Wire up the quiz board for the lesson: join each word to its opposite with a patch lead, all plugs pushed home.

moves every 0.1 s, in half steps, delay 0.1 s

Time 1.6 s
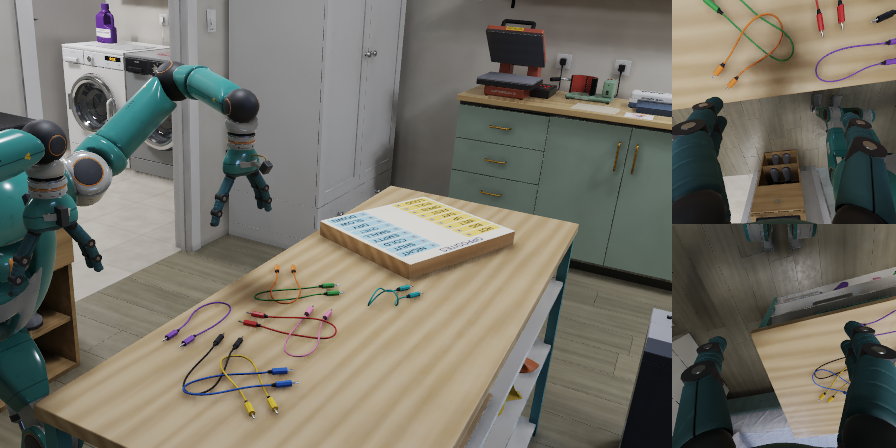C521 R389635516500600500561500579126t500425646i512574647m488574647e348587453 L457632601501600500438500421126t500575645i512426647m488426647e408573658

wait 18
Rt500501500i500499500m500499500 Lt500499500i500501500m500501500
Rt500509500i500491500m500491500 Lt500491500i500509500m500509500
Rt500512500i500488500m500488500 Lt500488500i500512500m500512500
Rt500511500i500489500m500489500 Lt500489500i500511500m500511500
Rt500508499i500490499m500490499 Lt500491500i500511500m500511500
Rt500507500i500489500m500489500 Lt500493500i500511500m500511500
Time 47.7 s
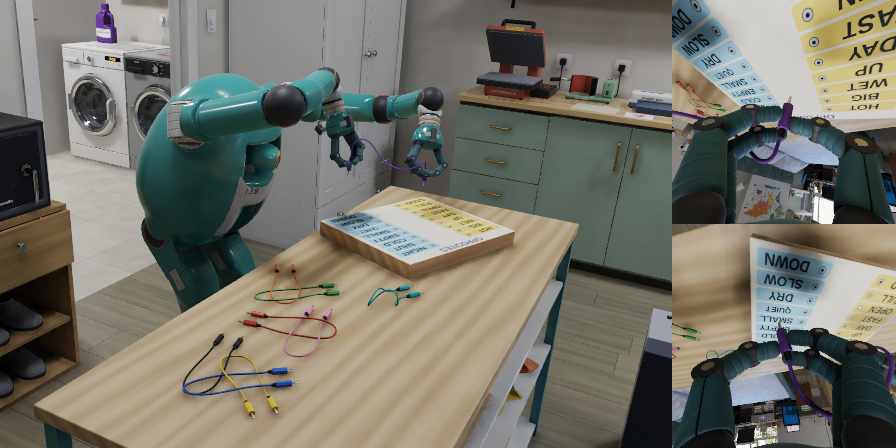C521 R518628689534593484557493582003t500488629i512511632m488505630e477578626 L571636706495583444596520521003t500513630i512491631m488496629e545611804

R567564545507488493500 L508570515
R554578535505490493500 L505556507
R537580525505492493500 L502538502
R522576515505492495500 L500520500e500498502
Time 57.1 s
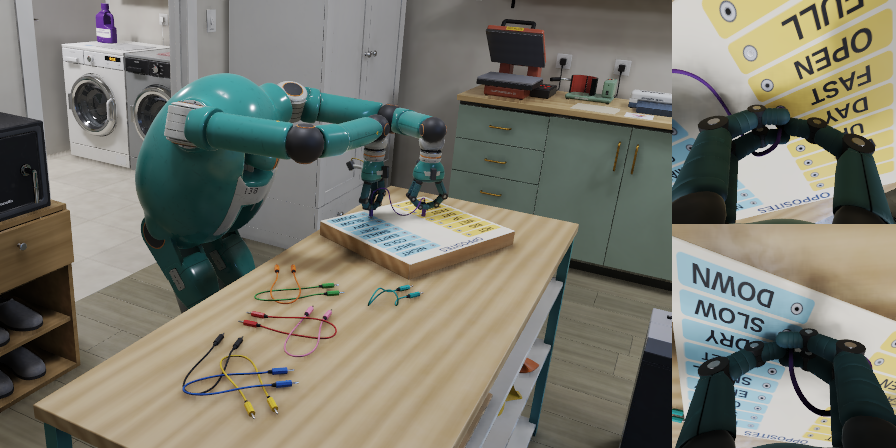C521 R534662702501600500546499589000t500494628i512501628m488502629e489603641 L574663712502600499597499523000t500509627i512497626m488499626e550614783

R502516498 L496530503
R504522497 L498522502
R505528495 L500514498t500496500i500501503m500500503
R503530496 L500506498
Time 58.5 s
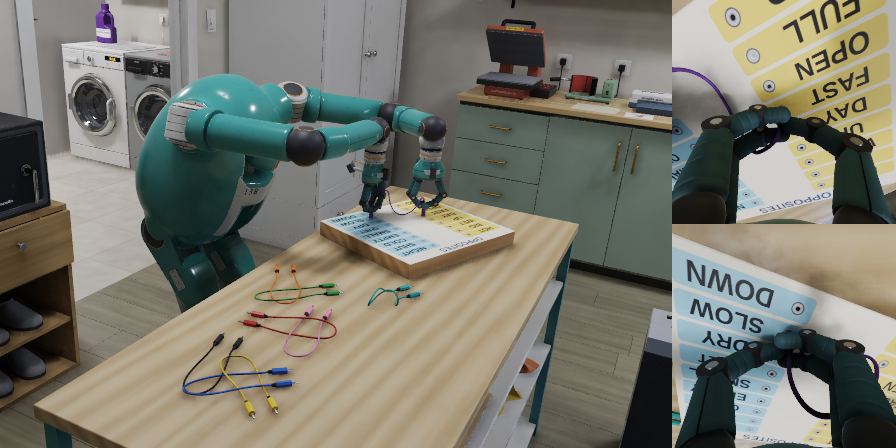C521 R534664702501600501546499589000t500493627i512499626m488500627e489604641 L574662712500600500598500522000t500509629i512498629m488499629e550612782

R500490502t500484503i500521504m500517503 L500490498t500514501i500483501m500481501
R500482502t500484502i500522503m500519503 L500486500t500514501i500483501m500481501
R500482502t500490501i500515501m500514501 L500488502
R500486500t500496500i500507501m500508501 L500492500m500494500
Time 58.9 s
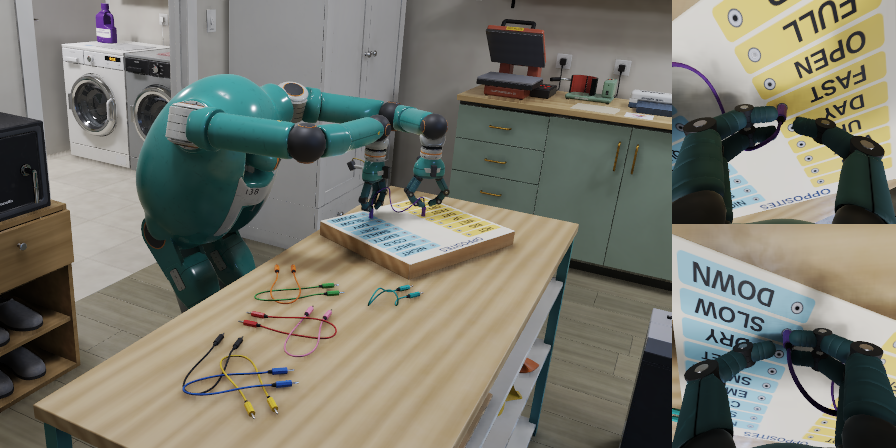C521 R534662702500600500546500589019t500480630i512516630m488515630e489602642 L574660712500600500598500522019t500520630i512483630m488483630e550611782

R500492500t500499499i500502500m500503500
hold
hold
hold
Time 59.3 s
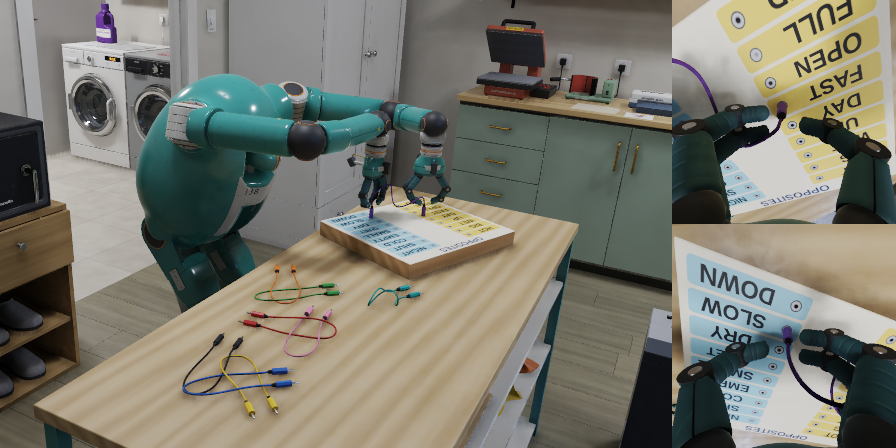C521 R534659702500600500546500589029t500476629i512523630m488522630e489601642 L574658712500600500598500522029t500524630i512478631m488478630e550611782

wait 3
L500502502
hold
L500502500
hold
hold
R492488503500506500500t500503500i500496500m500497500 L499498504
R481474504500512500500i500499500m500499500 L499490508
R471456490500524498500t500503500i500497500m500497500 L494472517500498500500
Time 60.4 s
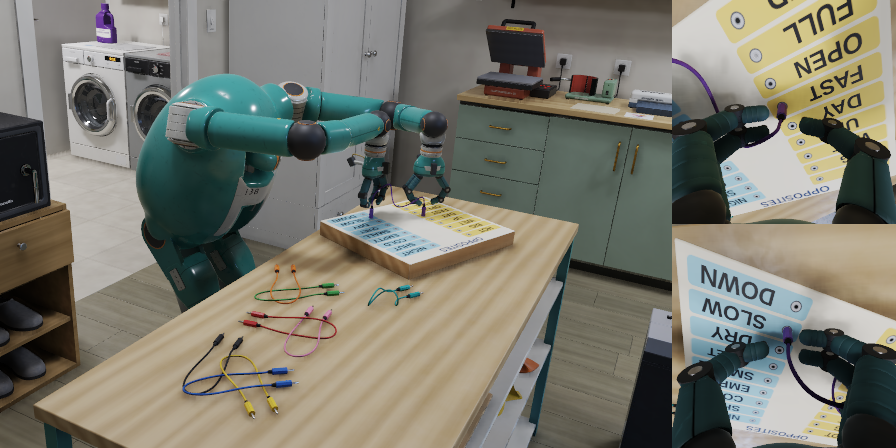C521 R533659703500600500547500588029t500477629i512522630m488522630e489600642 L574659712500600500598500522029t500524630i512478631m488478630e550611782

R463448471498538498500i500499500m500499500 L488456529500496500500
R469456441498550498500t500503499i500497499m500497499 L481442534498490498500
R481470415498560500500t500499500i500499500m500499500 L473432535497482496500
R489480402500566500500t500502499i500497499m500497499e457482432 L462430527495474493500e493460537
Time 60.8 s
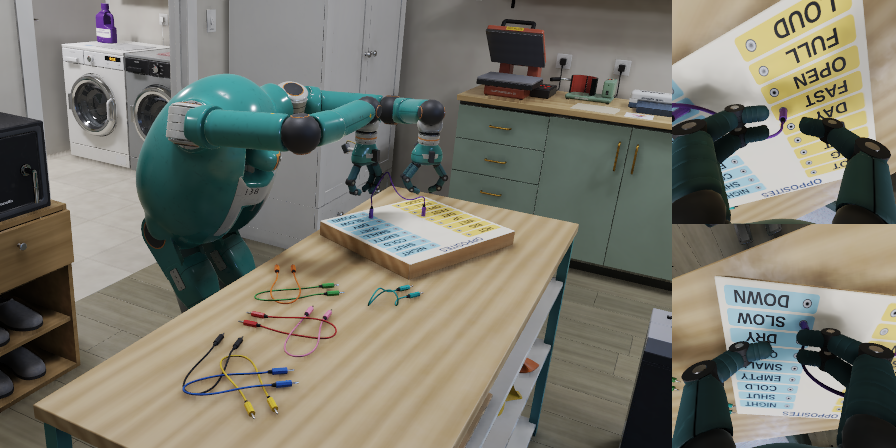C521 R527650698501600499565500576024t500479629i512520630m488520631e485595633 L572651717501600500597499524029t500524630i512478631m488478630e550607788

R492480404500570498500t500499501i500500501m500500501e454480435 L452434516495468491500e490446533
R492476406499572496500e453480443 L444440497493462491500e494454515
R489472412499572496500 L438450480491460493500e499468494
R489470414498574498500 L436462467491460493500
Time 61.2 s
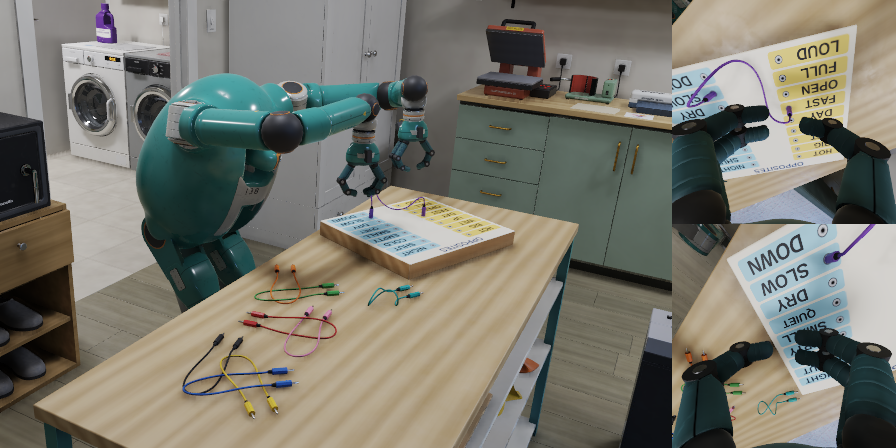C521 R525644675502600497596498529022t500480629i512519631m488519631e475591619 L562635721509600496588494547029t500524630i512478631m488478630e548597795

R489462416499574496500 L437468457491460493500e506476467
R487456416499572496500 L438474451489460494500e505468460
R484454419501570496500 L438476449489462494500e504468452
R485450417499570494500 L440476454489464494500
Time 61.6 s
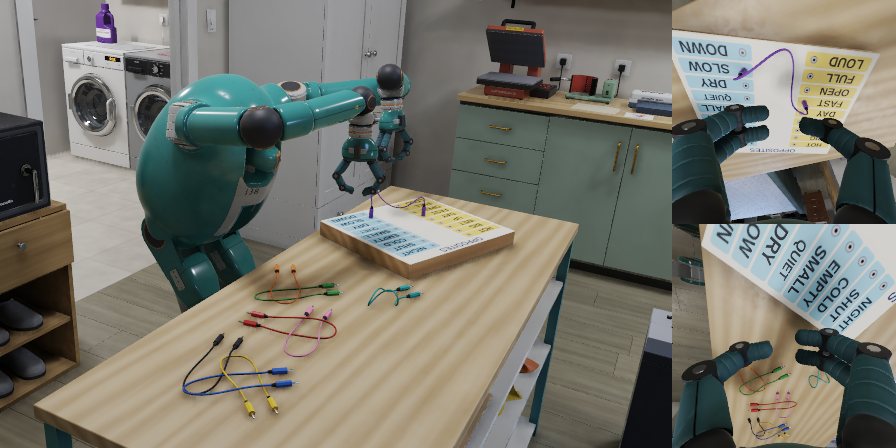C521 R522636657503600495597496475022t500480630i512519631m488519631e465586610 L548628712516598492570495571029t500524630i512478631m488478630e549591788

R485452417499566494500 L441478460490470497500e501474448
R486456420501558496500 L447480471492478497500e497462463
R488460424501548496500 L456484482494484497500e495466475
R493474434501536496500 L471494492496490499500
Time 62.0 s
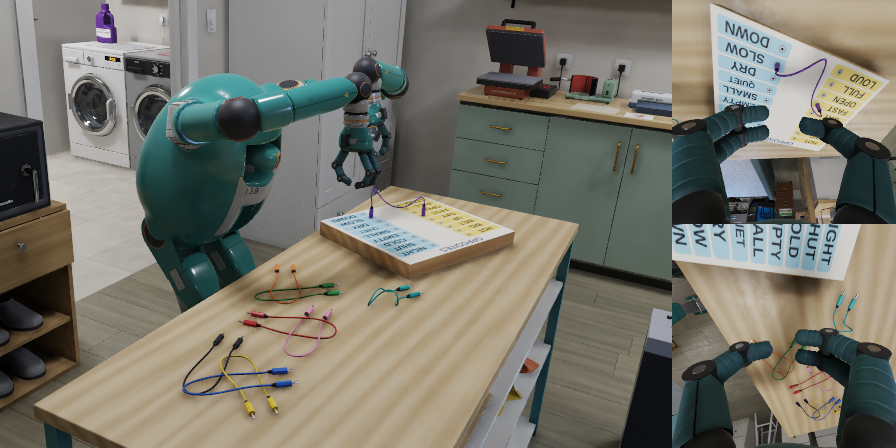C521 R519625639504600494573493432022t500480630i512519631m488519631e454581603 L535623704522597489552498585029t500524630i512478631m488478630e549584778

R497486445498526498500 L486504498
R499500462498516500500
R501506480500508500500 L500504500
R501506492
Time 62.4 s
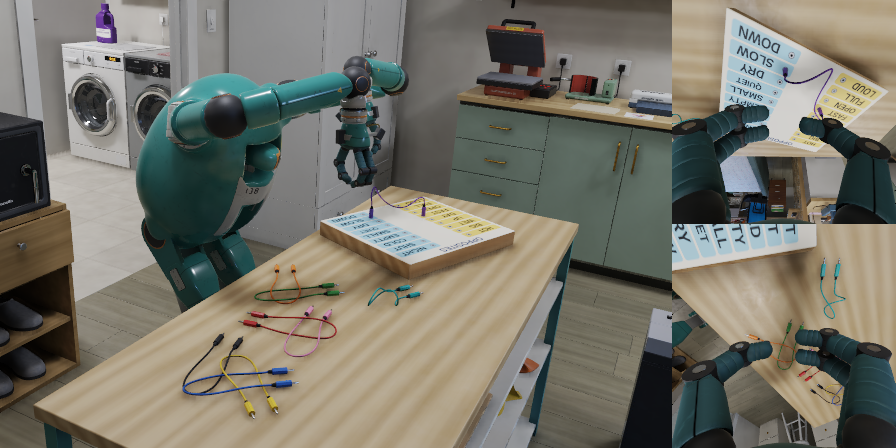C521 R518622627505600493557491418022t500480630i512519631m488519631e448580601 L531623703523597488548499588029t500524630i512478631m488478630e549582776

hold
hold
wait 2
B503501500
B512504499
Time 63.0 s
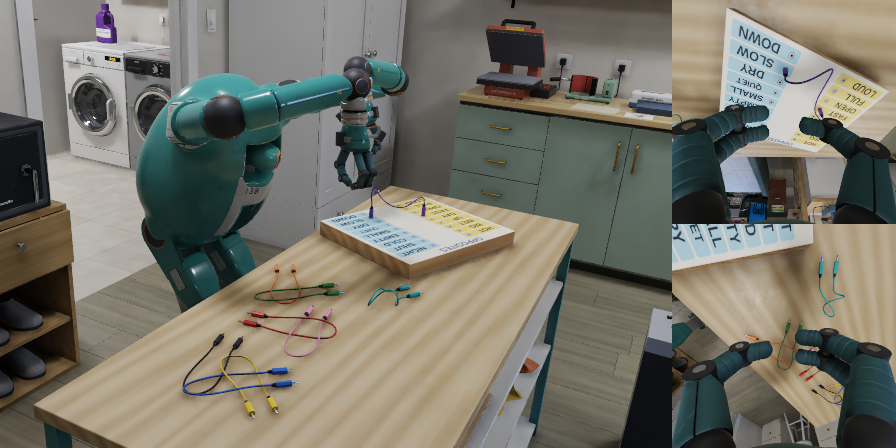C521 R518623626505600493556492417022t500480630i512519631m488519631e448580601 L531623703523597488549500587029t500524630i512478631m488478630e549583776

B520507499
B518506499
hold
hold
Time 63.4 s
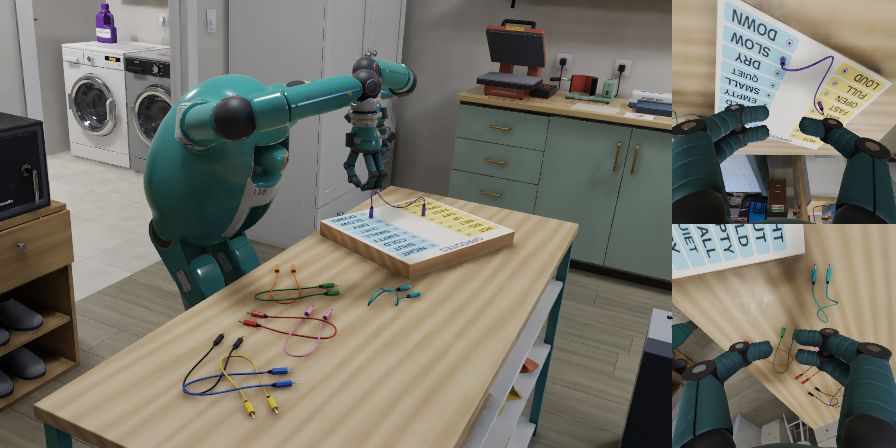C521 R526623624504600493556492417022t500480630i512519631m488519631e454580599 L539623701522597488549500587029t500524630i512478631m488478630e555583774

L488494502498500498500
hold
hold
hold
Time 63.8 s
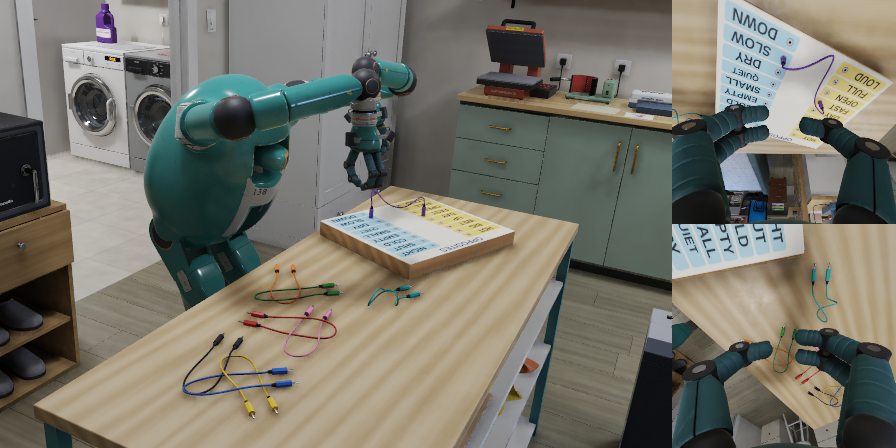C521 R524622624505600493556491417022t500480630i512519631m488519631e454580599 L537623701523596487549500587029t500524630i512478631m488478630e555583775

L498498500
hold
hold
hold
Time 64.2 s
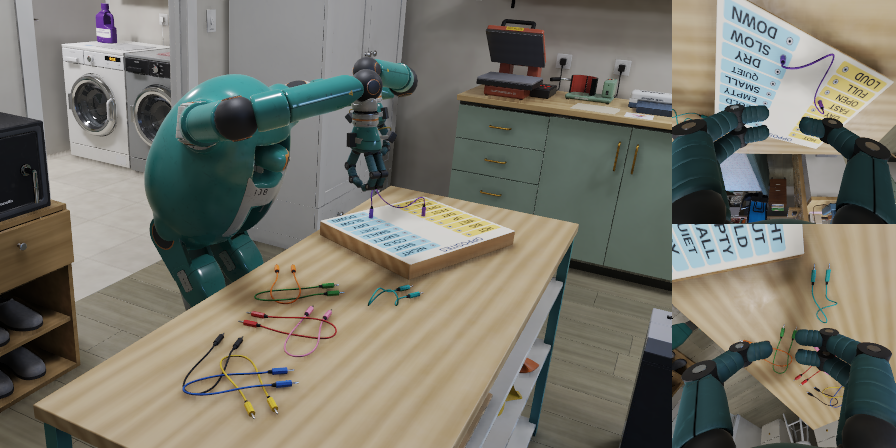C521 R525622624505600493556492417022t500480630i512519631m488519631e455580599 L538623701523597487549500587029t500524630i512478631m488478630e555583774

R513508494
R526520487
R541544481
R549566478500502500500
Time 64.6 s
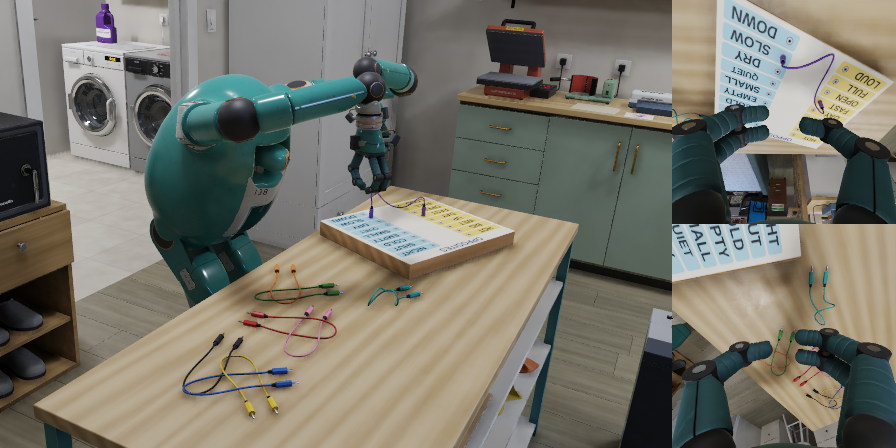C521 R528624623505600493556492417022t500480630i512519631m488519631e456582600 L538623701523597487549500587029t500524630i512478631m488478630e555583774

R552578477
R549582478
R551580479498502498500
R552580477e540534521
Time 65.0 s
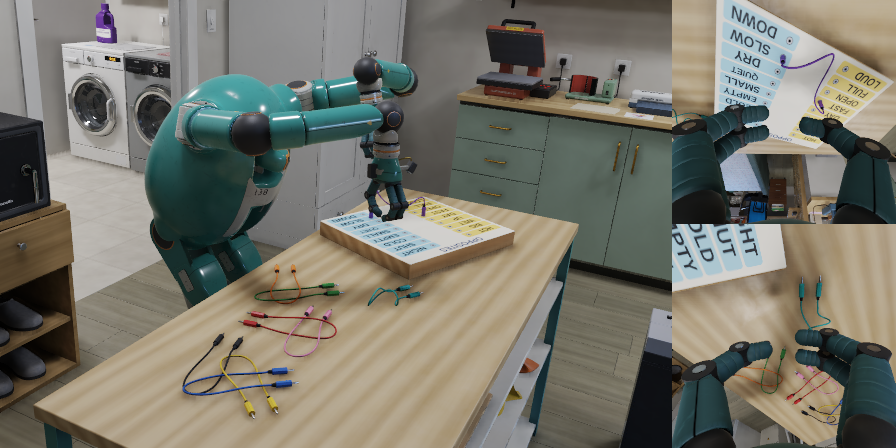C521 R537638619504600493555492417022t500480630i512519631m488519631e464590602 L538623701523597487549500587029t500524630i512478631m488478630e555583774

R549582478498502500500
R543584479
R532580484500502498500
R522568489500502498500
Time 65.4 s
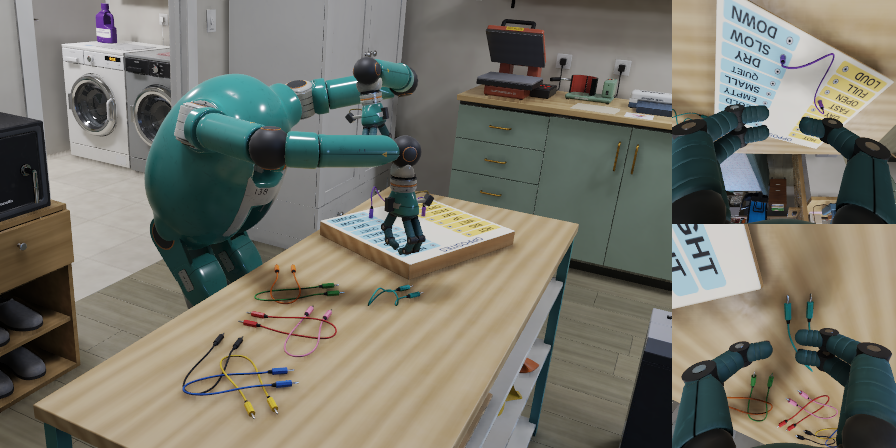C521 R548656614504600493553492416022t500480630i512519631m488519631e472599608 L538623701523597487549500587029t500524630i512478631m488478630e555582774

R511550493
R504532499
R502514500
R500504500
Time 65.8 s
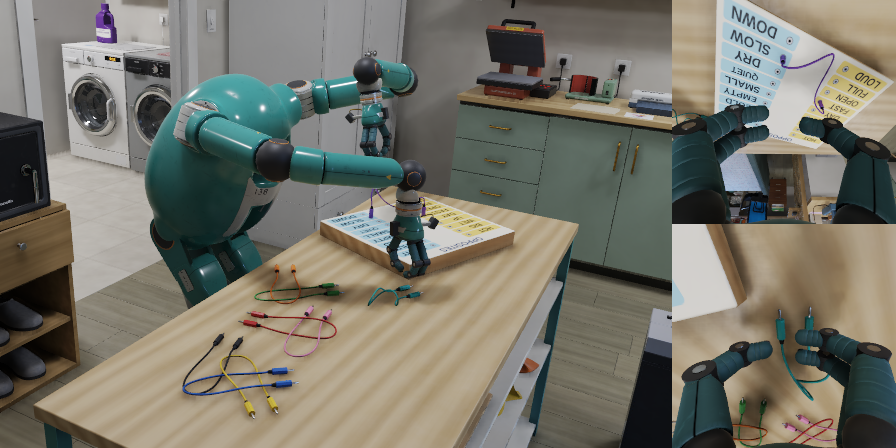C521 R552669612504600493552492415022t500480630i512519631m488519631e475605610 L538623701523597487549500587029t500524630i512478631m488478630e555582774

hold
hold
hold
R500516500
R500532500
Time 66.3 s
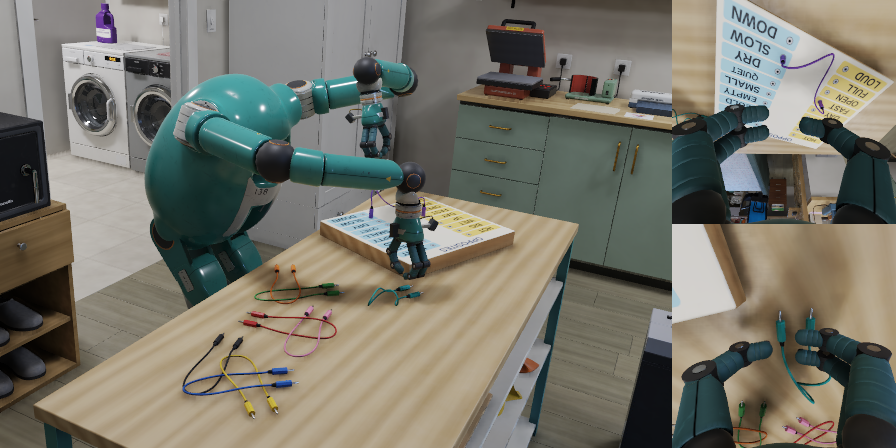C521 R552670612505600493553491415022t500480630i512519631m488519631e475605610 L538623701523597487549500587029t500524630i512478631m488478630e555582774

R500536498
R500528498
R500520500
R500516502
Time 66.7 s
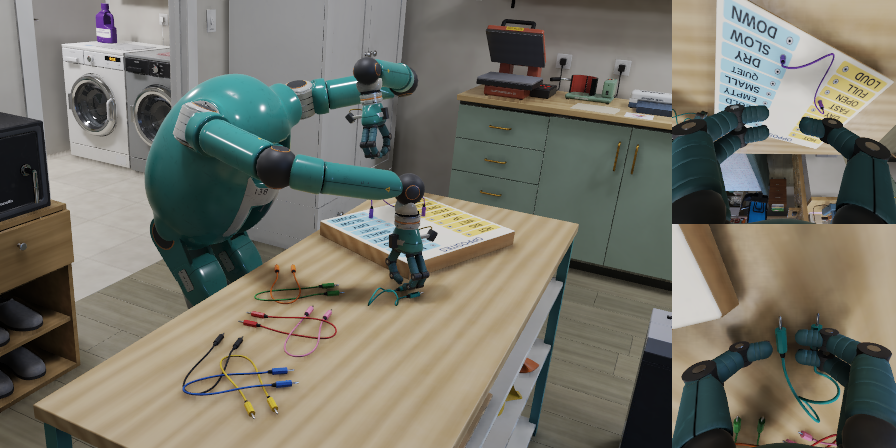C521 R552678612505600493553491415022t500480630i512519631m488519631e475609611 L538623701523597487549500587029t500524630i512478631m488478630e555582774

R500514500
R500514500
R500510500
Ri500501500m500501500
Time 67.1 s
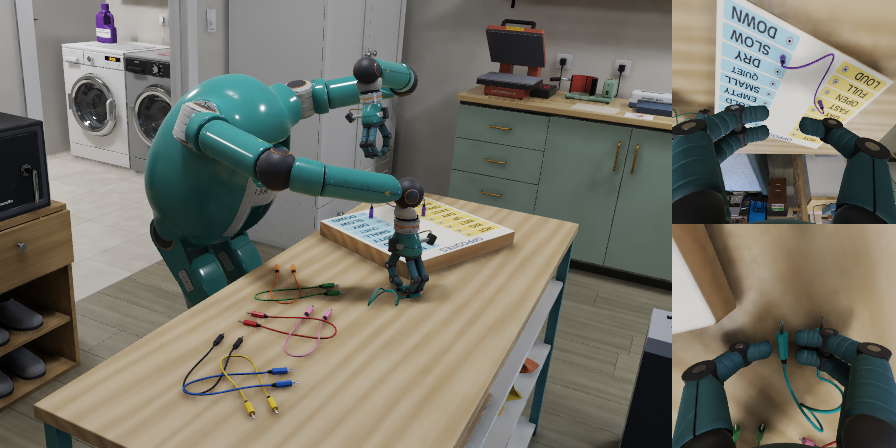C521 R552680612505600492552491415022t500480630i512518630m488519631e475610611 L538623701523597487549500587029t500524630i512478631m488478630e555582775

hold
hold
R500506498t500505500i500496501m500496501
R500502498e502494500
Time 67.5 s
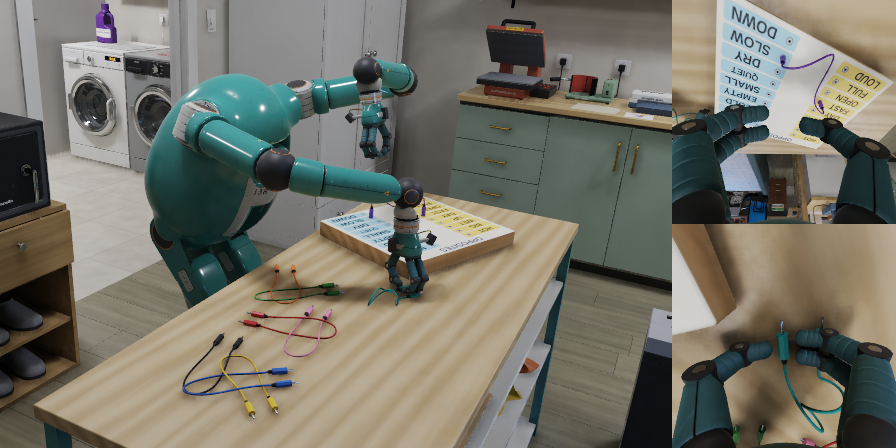C521 R552680612505600492552491415022t500480630i512519630m488519630e475610611 L538623701523597487549500587029t500524630i512478631m488478630e555583774

Rt500505500
Rt500504500i500495500m500495500
Ri500495500m500495500
Rt500503500i500495500m500495500
